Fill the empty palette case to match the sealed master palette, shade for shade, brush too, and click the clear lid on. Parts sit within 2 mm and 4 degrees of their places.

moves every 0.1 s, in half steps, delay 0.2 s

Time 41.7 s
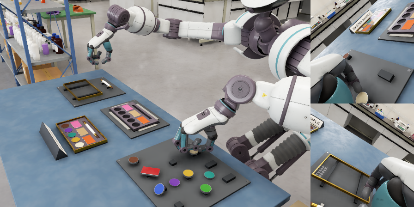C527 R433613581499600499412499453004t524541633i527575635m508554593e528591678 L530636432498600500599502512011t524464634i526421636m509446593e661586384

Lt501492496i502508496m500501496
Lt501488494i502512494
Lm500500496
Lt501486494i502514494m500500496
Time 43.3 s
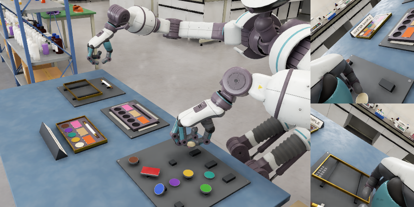C527 R433612581499600499412499453004t524541633i527575635m508554593e528591678 L524630437498600500599502513011t524465633i526422635m509444579e652580383

L418490573
L418498573
L418502573
L419508574
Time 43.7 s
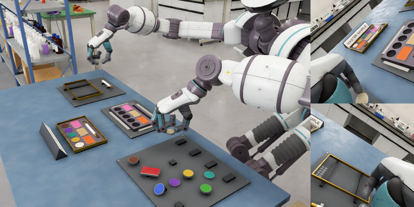C527 R433613581499600499412499453004t524541633i527575635m508554593e528591678 L507628451499600500599501513011t524465633i526422635m509444579e626568384

L418514573e383468534
L422518569e390480538
L430522562e404486538
L444524551e424492532
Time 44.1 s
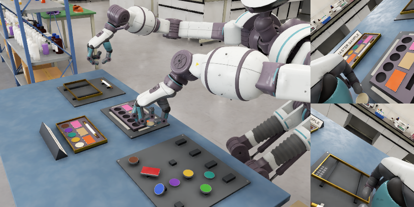C527 R433613581499600499412499453004t524541633i527575635m508554593e528591678 L489631468499600500599501513011t524465633i526422635m509444579e602561391

L459522538
L476518522
hold
L498502499
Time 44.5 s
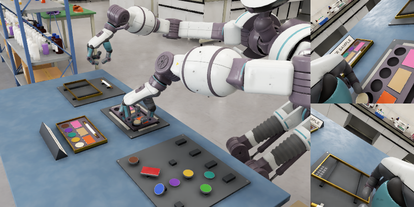C527 R433613581499600499412499453004t524541633i527575635m508554593e528591678 L482635475499600500599501513011t524465633i526422635m509444579e589559397

hold
hold
L500502500
L499504502
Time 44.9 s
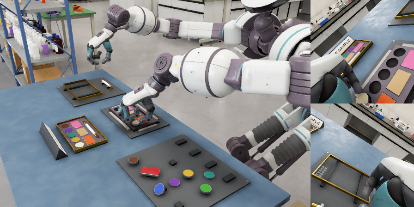C527 R433613581499600499412499453004t524541633i527575635m508554593e528591678 L481635475499600500599501513011t524465633i526422635m509444579e589560397

L502508501
L502508501
L500506500
hold
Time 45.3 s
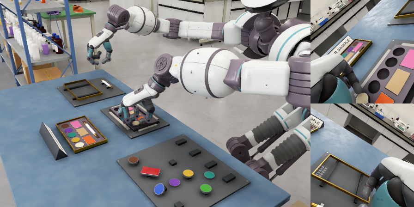C527 R433613581499600499412499453004t524541633i527575635m508554593e528591678 L481636475499600500599501512011t524465633i526422635m509444579e589560397

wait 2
Lt502489496i502510496
Lt501496499i501504499
Lt500501500i500499500
hold
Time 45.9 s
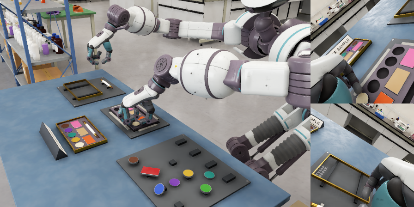C527 R433613581499600499412499453004t524541633i527575635m508554593e528591678 L481637475499600500599501512011t524465634i526422636m509444579e589560397

Lt500502500
Lt500503500i499496500m500501503
Lt500502500i499496500m500501508
Lm500502509
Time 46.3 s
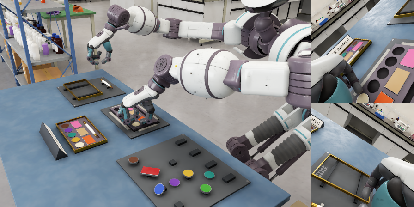C527 R433613581499600499412499453004t524541633i527575635m508554593e528591678 L481637475499600500599501512014t524467633i526420636m509444580e589560397

Lt500499500m500501509
hold
Lm500499504
hold
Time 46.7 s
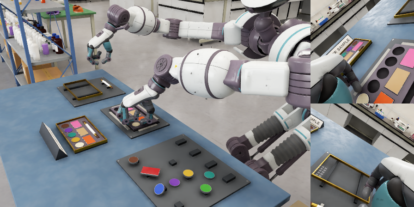C527 R433613581499600499412499453004t524541633i527575635m508554593e528591678 L481637475499600500599501512015t524467633i525417636m509446590e589560397

hold
L500488500t500501500i500499500
L502478496
L513472478500498500500
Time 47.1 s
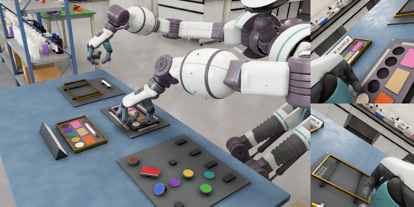C527 R433613581499600499412499453004t524541633i527575635m508554593e528591678 L481635475499600500599501512016t524467633i525416636m509445593e589560397

L529472454500496500500
L545474426500494500500e580514463
L554476408500494500500e598524459
L558482399500492500500e606530460
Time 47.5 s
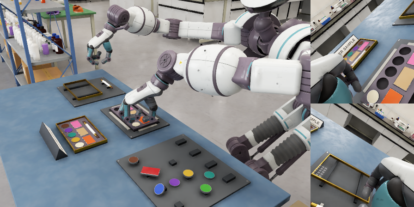C527 R433613581499600499412499453004t524541633i527575635m508554593e528591678 L488630464498600500599502516016t524467633i525416636m509445593e599560393

L560486400500492500500
L560492400499494497500
L558496399499494497500
L558502399499492497500
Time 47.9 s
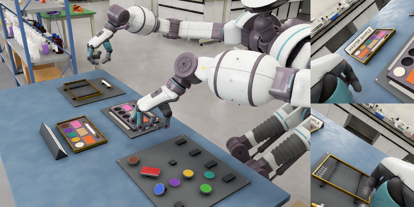C527 R433613581499600499412499453004t524541633i527575635m508554593e528591678 L500627443498600500598502520016t524467633i525416636m509445593e621566386

L561506398500492500500
L561510398500494500500
L560514400498494499500
L554518408499492497500
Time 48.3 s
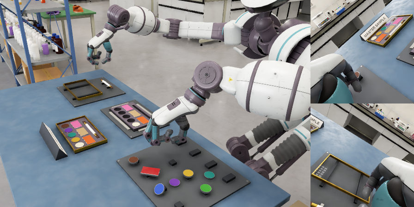C527 R433613581499600499412498453004t524541633i527575635m508554593e528591678 L512629423498600500597502525016t524467633i525416636m509445593e643575383

L546522420499492497500
L534522439500494500500
L526518457500496500500
L513510478
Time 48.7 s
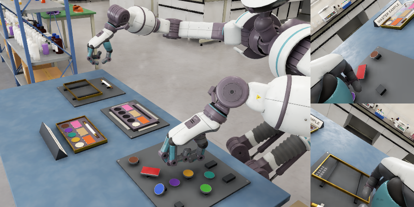C527 R433613581499600499412499453004t524541633i527575635m508554593e528591678 L520632409498600500596502529016t524467633i525416636m509445593e657584384

L504504491498498499500
hold
L499500502
hold
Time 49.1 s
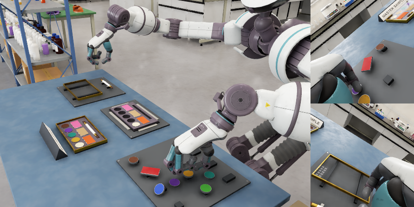C527 R433613581499600499412499453004t524541633i527575635m508554593e528591678 L522634406498600500595502530016t524467633i525416636m509445593e660585384

hold
L502506501
L503512499
L501514498
